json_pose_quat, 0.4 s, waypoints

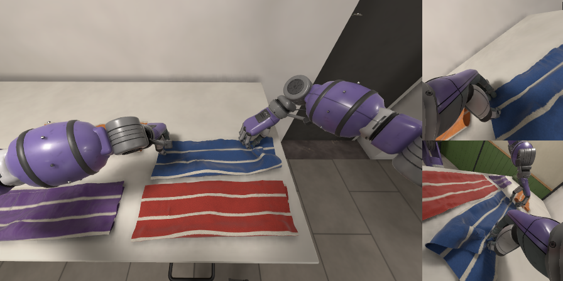R 514 -143 816, -2 2 -100, -24 97 3, 0, tips 16 43 122, 21 58 125, 4 57 124, -12 54 122. L 502 162 817, 2 -2 -100, -100 0 -2, 25, tips 16 -27 124, 21 -67 125, 5 -67 125, -12 -62 122. Base. Head 0 52. Camera 170 0 1279, 62 0 -79, 0 -100 0
{"right": {"position": [0.514, -0.143, 0.816], "rotation": [0.008, 0.119, -0.993, -0.014], "gripper": 0.000, "thumb": [0.016, 0.043, 0.122], "index": [0.021, 0.058, 0.125], "middle": [0.004, 0.057, 0.124], "ring": [-0.012, 0.054, 0.122]}, "left": {"position": [0.502, 0.162, 0.817], "rotation": [0.001, -0.707, 0.707, -0.013], "gripper": 0.025, "thumb": [0.016, -0.027, 0.124], "index": [0.021, -0.067, 0.125], "middle": [0.005, -0.067, 0.125], "ring": [-0.012, -0.062, 0.122]}, "base": [0.000, 0.000, 0.000], "head": [0.000, 0.907]}

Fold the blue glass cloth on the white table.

{"right": {"position": [0.516, -0.148, 0.815], "rotation": [0.008, 0.119, -0.993, -0.013], "gripper": 0.024, "thumb": [0.014, 0.025, 0.125], "index": [0.021, 0.067, 0.125], "middle": [0.003, 0.068, 0.125], "ring": [-0.013, 0.067, 0.122]}, "left": {"position": [0.502, 0.162, 0.816], "gripper": 0.026, "thumb": [0.016, -0.026, 0.124], "index": [0.021, -0.067, 0.126], "middle": [0.004, -0.067, 0.125]}, "head": [0.000, 0.909]}
